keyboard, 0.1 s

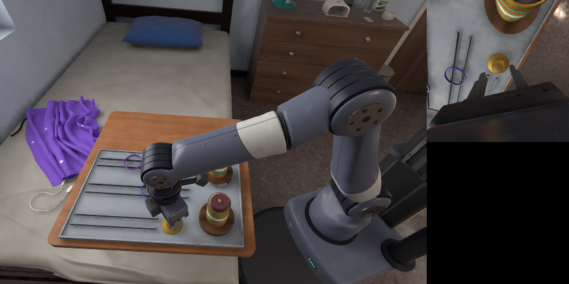R -74 578 264, 0 100 2, 61 1 -79, 52. Base. Camera 644, 5 74 68, 100 -7 0

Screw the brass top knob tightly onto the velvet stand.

-
